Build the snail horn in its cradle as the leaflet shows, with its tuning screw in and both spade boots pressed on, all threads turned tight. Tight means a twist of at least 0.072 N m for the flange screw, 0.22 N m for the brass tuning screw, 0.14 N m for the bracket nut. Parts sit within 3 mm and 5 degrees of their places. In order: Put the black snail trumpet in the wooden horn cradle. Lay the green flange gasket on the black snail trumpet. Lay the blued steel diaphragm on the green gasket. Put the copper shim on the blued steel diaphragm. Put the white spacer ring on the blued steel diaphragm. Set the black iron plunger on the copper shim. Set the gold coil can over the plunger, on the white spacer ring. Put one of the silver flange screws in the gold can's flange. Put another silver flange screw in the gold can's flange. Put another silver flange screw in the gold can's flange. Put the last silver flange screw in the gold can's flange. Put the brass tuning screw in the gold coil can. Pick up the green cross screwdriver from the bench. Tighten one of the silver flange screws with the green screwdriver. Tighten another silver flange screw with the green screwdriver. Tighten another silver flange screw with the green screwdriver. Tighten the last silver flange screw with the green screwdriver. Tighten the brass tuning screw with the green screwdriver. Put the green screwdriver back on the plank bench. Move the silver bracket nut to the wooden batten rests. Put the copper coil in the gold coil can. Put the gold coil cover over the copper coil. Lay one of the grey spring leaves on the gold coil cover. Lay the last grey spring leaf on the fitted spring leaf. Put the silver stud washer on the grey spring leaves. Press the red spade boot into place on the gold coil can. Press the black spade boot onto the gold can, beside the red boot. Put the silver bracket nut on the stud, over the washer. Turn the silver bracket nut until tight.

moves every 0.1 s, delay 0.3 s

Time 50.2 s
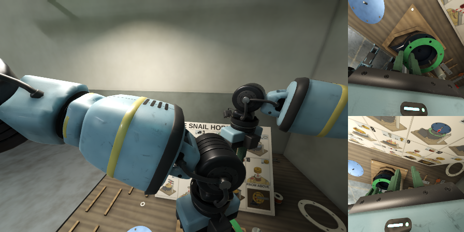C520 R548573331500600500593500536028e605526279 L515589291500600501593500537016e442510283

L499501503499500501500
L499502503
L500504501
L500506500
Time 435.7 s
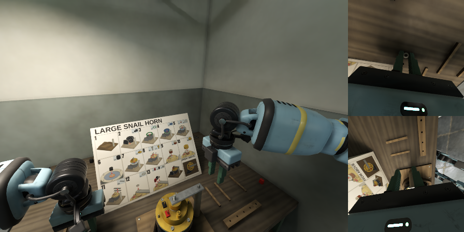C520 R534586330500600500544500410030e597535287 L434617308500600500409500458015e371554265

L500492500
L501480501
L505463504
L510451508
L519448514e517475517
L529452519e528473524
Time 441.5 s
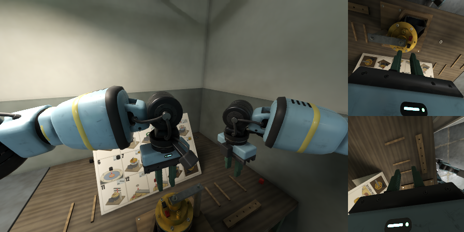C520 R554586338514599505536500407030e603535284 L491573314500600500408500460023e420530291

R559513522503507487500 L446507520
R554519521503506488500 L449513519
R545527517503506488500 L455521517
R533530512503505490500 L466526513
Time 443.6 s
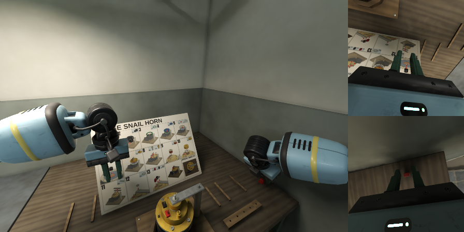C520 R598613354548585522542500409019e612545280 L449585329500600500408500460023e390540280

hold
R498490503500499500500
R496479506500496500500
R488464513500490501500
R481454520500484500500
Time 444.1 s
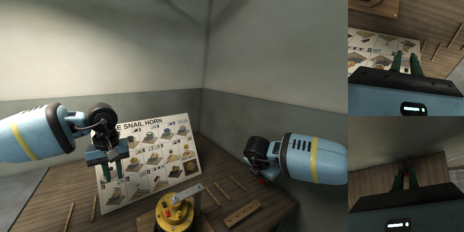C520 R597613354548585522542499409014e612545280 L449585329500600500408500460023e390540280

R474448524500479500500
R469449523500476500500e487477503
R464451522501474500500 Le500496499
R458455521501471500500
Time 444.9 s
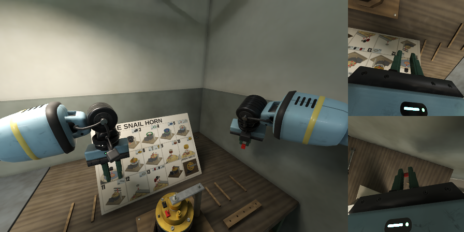C520 R574576370527585544586500449014e604531282 L449585329500600500408500460023e390539280

R433494498500460500500
R432498492500460500500
R434500485500459500500e486507508
R436500479500459500500e486507507
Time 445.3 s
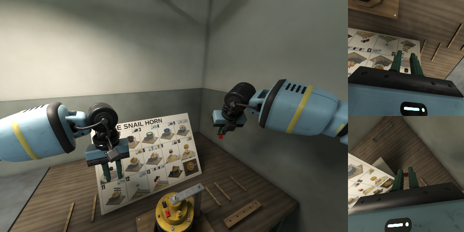C520 R547568374498585552600500504014e597529285 L449585329500600499408500460023e391539280

R439500472500459500500e484507508
R441501466500457500500
R445500459500456500500
R450500454500455500500
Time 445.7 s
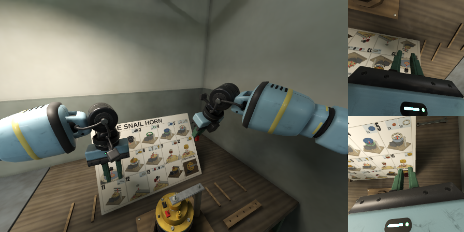C520 R518567366469586541580500560014e590532289 L449585329500600499408500460023e391539280

R456500448500454500500
R463500445500454500500
R471501442500453500500
R481503442499456500500
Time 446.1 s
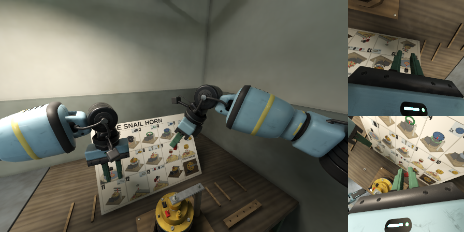C520 R493567345449586509518500598014e580538293 L449585329500600499408500460023e391539280

R499511446499473500500
R514519450500490500500e532509495
R520521456
R518520462
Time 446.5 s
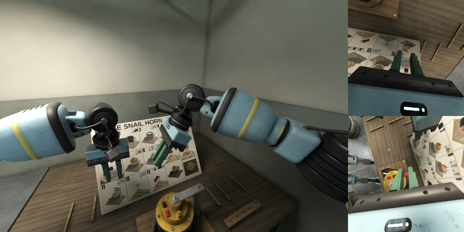C520 R485568323452585480462500593014e574541295 L449585329500600499408500460023e391539280

R511517477
R504512492
R500507499
R500503501
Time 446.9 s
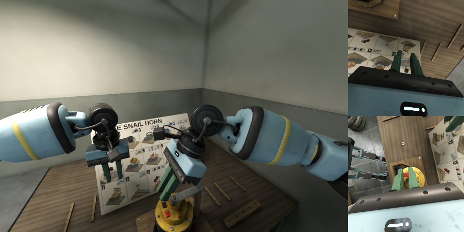C520 R492577305452585479459499591014e588546292 L449585329500600499408500460023e390540280

hold
hold
R500501501
R501503501500501500500
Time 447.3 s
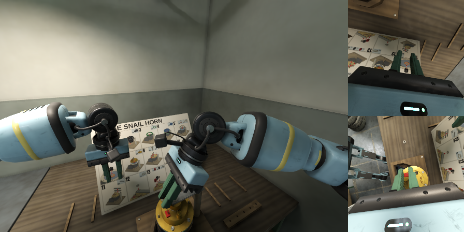C520 R492579304453585479459500591014e590548292 L449585329500600499408500460023e391540280

R501508500
R500511500
R500508500
hold
hold
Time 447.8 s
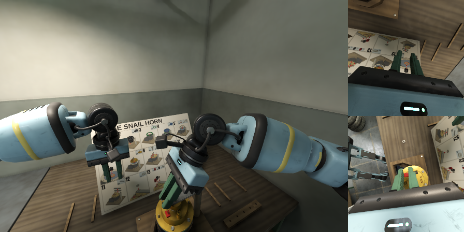C520 R493581305452585479460500592014e591548292 L449585329500600499408500460023e391540280

hold
R500501500
R499504499
R499506499
R500505500500501501500
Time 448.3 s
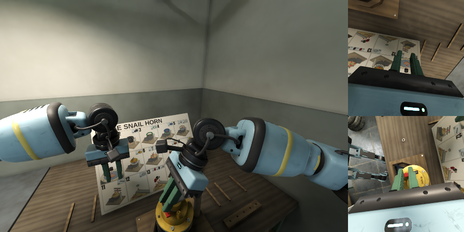C520 R493583305452585479460500592014e591550292 L449585329500600499408500460023e391540280

R501505501
R501506500
R500506500
R500504500
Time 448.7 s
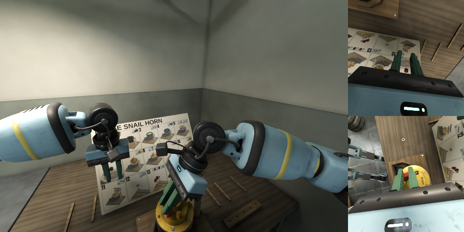C520 R492585304452585480461500592014e591551292 L449585329500600499408500460023e391540280

R500500500
hold
hold
hold
hold
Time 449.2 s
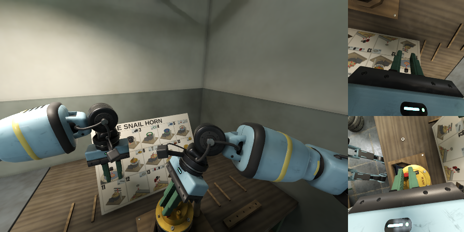C520 R493586304451585480461500592014e592552292 L449585329500600499408500460023e391540280

hold
R500500500500500500510
R500500500500500500504
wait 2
R500500500501500497500
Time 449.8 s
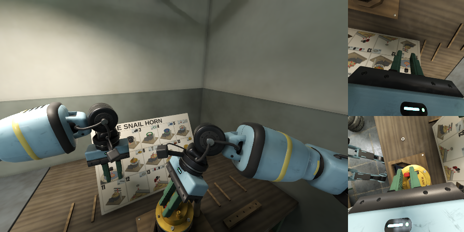C520 R493586304451585480461500592024e591552291 L449585329500600499408500460023e391540280

R501501501504500488500
R501502501508500481500
R501502501510500478500
R502502500509500477500
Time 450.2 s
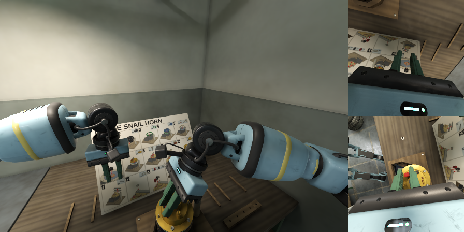C520 R493587304455587481461500592018e591551292 L449585329500600499408500460023e390540280

R502502501509500477500
R502502501509500480500
R501501501505500489500
R501500500501500497482
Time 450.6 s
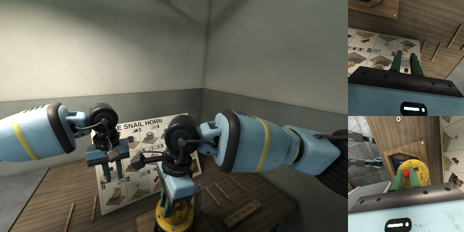C520 R493587305486599493461501592018e579540294 L449585329500600499408500460023e391540280

R501500500500500500500
hold
hold
hold
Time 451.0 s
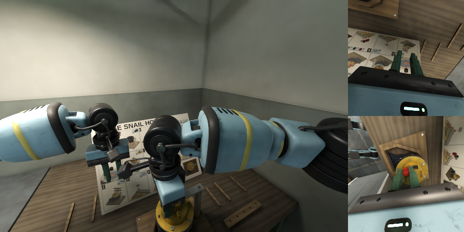C520 R494588305500600500461500592015e570534294 L449585329500600499408500460023e391540280

hold
R500503500
R500506500
R500508500
R500511500
R500514500
R500516500
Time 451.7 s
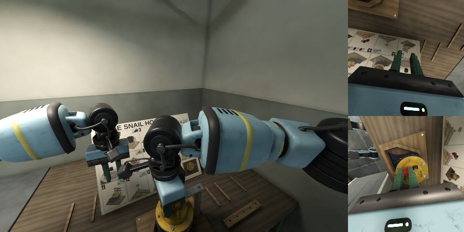C520 R494588305500600500461500592014e570534294 L449585329500600499408500460023e391540281

hold
hold
R500518500
R500520500
R500521500
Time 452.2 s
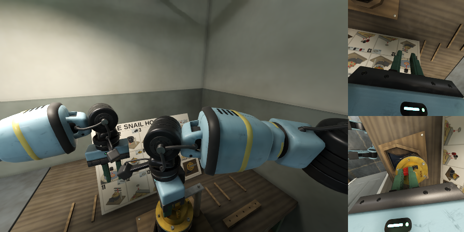C520 R494588306499600501461499592014e570535294 L449585329500600499408500460023e390540281

R501522500
hold
hold
R500515500
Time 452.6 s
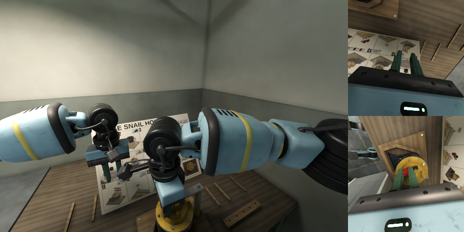C520 R494589306499600501461499592014e570535295 L449585329500600499408500460023e390540281

R500509500
R500504500
R500499500
R500498500
hold
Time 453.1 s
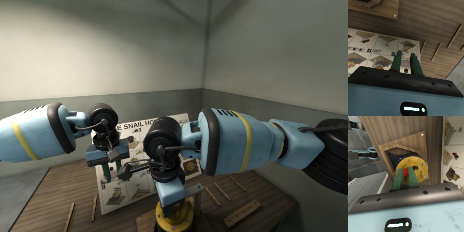C520 R494588305500600501461499592014e570535294 L449585329500600499408500460023e390540281

hold
hold
hold
R500496500
Re498495499
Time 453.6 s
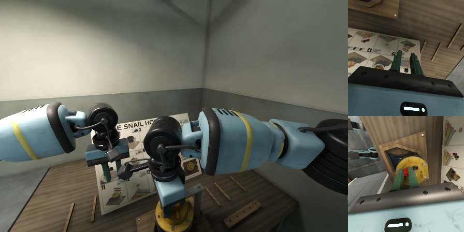C520 R494588305499600500461500592014e570535294 L449585329500600499408500460023e391539280

hold
hold
R501499499500500499510
R501498499500500499504
hold
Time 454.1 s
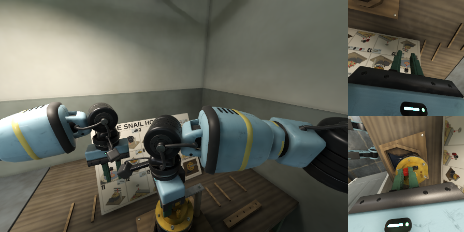C520 R494588305499600500461500592014e570534294 L449585329500600499408500460023e391539280

hold
hold
R500501500
hold
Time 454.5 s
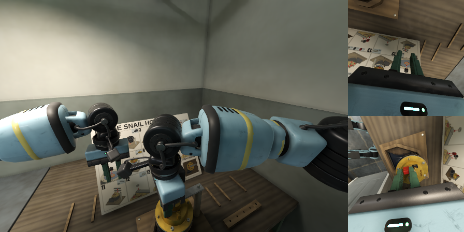C520 R494587305500600500461500592018e570533294 L449585329500600499408500460023e391539280

hold
hold
R500501500
R500502500
R500502500
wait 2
R500492500
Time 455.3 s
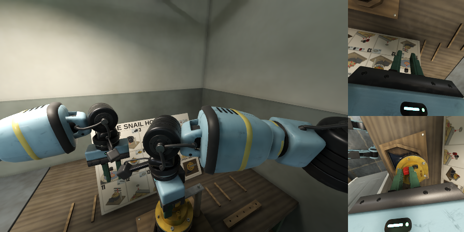C520 R494588305500600500461500592018e570534294 L449585329500600499408500460023e391539280

R503483499 L499498500500498500507
R515474496 L496487498498490499500
R531472492 L492475496497479498500
R544479489 L480468494496468497500
R551490487500500500500e550496485 L467467492495460496500
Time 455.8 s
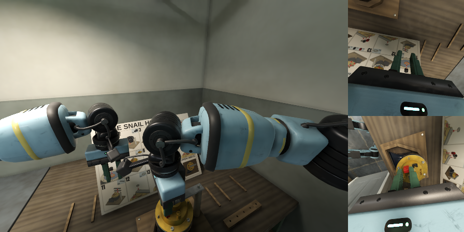C520 R494584305500600500461500592018e570532293 L449585329500600499409500459025e391539280

R553499487e552501482 L456471494495457494500
R552506486e551506480 L449477498496455493500
R546515488 L447485505497455493500
R537522491 L449492513498455493500
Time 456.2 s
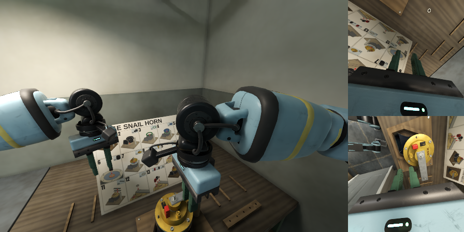C520 R511576301500600500461500592018e587528289 L440572327506600495435500424030e385535275

R523523495 L451500525500455492500e484504482
R510519498 L455506534502455493500e490503488
R503511499 L462513542503455493500
L470520548504455494500
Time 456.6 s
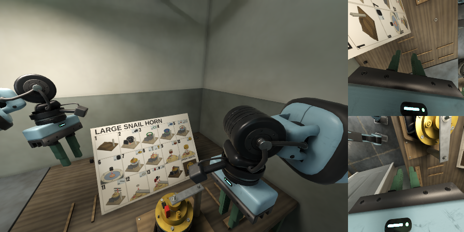C520 R531581296500600500461500592018e607533281 L418565328521598499497500400030e373536264

L478527551506455495500
L483530552507455496500
L487535550508455497500
L489539547509455498500e512509516
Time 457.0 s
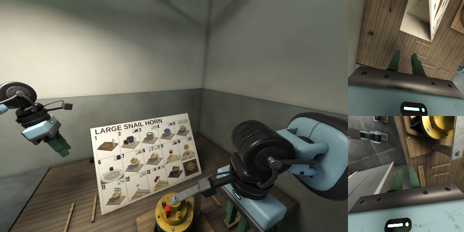C520 R534586295500600500461500592018e610536280 L401570345526595519561499421030e372539262

L490543543509455499500
L491544538509457501500
L492540533508464502500
L492532529506472502500
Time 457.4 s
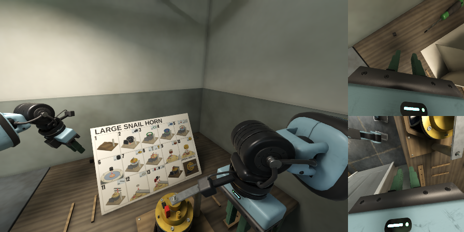C520 R534586295500600500461500592018e610536280 L394584366510590542597499477030e375543268

L492519525504484501500
L495507521
R500500500 L498501512500500501500
hold
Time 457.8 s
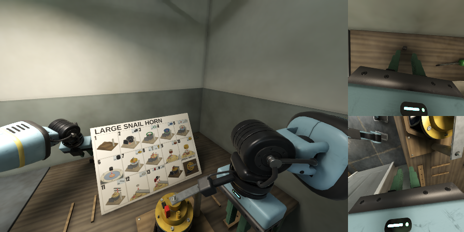C520 R534586295500600500461500592018e609536280 L388601381484586549595499532030e385549278

L501500501
hold
hold
L500508499500503500500
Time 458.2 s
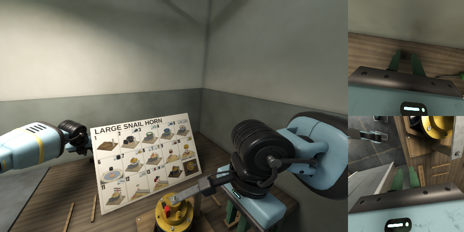C520 R534586295500600500461500592018e609536280 L387602387481585549593500536030e392551283

L499516498500505500500
L499520498500505500500
L500518500
L501513500500502500500
L501507500
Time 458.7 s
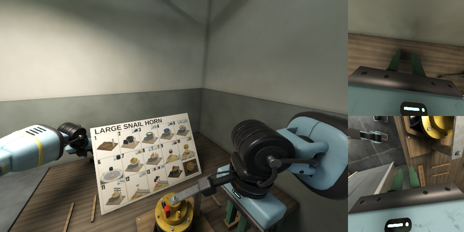C520 R534586295500600500461500592018e609536280 L387606386483585550595500533030e391553282

L500503500
hold
L500500500
L500500500500499500470
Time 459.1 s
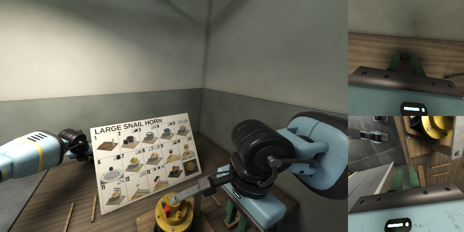C520 R534586295500600500461500592018e609536280 L387611386484585550596500529030e391555282

hold
hold
hold
hold
